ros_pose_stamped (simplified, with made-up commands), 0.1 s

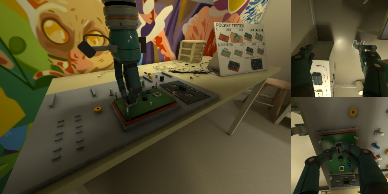R 400 -135 68, 3 -3 -100, 100 -5 4, 11, tips 0 -15 145, 12 12 147, -12 13 146. L 338 506 386, 0 0 -100, 0 -100 0, 126, tips 0 75 145, 12 -74 147, -12 -74 147. Base. Head -31 31. Camera 174 -47 204, 73 -44 -51, -52 -86 0
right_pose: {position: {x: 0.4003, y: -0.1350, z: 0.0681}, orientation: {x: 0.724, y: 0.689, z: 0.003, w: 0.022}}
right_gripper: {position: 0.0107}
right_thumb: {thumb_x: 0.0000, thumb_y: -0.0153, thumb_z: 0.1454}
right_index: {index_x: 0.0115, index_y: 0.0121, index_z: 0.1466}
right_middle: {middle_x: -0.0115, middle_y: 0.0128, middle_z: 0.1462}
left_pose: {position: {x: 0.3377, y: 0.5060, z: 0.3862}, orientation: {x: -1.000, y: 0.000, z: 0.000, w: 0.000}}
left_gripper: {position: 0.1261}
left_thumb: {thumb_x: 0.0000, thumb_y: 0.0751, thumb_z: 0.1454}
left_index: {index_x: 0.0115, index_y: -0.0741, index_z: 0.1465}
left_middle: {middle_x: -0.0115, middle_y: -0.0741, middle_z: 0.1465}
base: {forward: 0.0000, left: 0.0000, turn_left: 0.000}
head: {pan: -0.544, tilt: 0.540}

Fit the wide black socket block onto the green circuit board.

right_pose: {position: {x: 0.4003, y: -0.1350, z: 0.0661}, orientation: {x: 0.724, y: 0.689, z: 0.003, w: 0.022}}
right_gripper: {position: 0.0000}
right_thumb: {thumb_x: 0.0000, thumb_y: -0.0077, thumb_z: 0.1428}
right_index: {index_x: 0.0115, index_y: 0.0055, index_z: 0.1437}
right_middle: {middle_x: -0.0115, middle_y: 0.0065, middle_z: 0.1437}
left_pose: {position: {x: 0.3377, y: 0.5062, z: 0.3863}, orientation: {x: -1.000, y: 0.000, z: 0.000, w: 0.000}}
base: {forward: 0.0000, left: -0.0001, turn_left: 0.000}
head: {pan: -0.542, tilt: 0.540}
